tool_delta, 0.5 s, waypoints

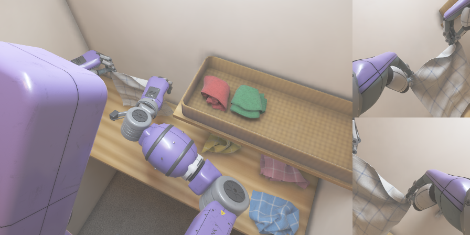R -88 713 501, 16 86 48, 29 -50 82, 0, tips 17 52 120, 24 59 126, 5 52 123, -12 52 122. L -270 713 593, 43 85 31, -69 53 -50, 0, tips 16 -56 117, 23 -60 126, 4 -54 125, -13 -50 122. Base. Camera 1748, -4 87 49, 100 5 0

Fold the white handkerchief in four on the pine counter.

R502449503500504493500t504528481i495473487m500493496 L521545505500501501500t505477484i496530485m501512494r500500500 B500500500
